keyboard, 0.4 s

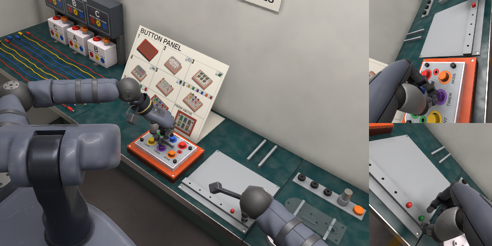R 230 825 557, 0 100 0, 40 0 92, 10, tips 15 29 124, 15 64 126, 7 43 74, -10 40 66, -22 39 60. L -22 798 806, 0 100 0, -100 0 -2, 0, tips 13 -39 123, 19 -49 125, 6 -43 68, -10 -41 61, -21 -40 55. Camera 1724, 4 66 75, 100 -6 0

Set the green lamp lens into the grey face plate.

R> f9 w2 L> f21 thumb 0 -5 0 index 0 2 -1
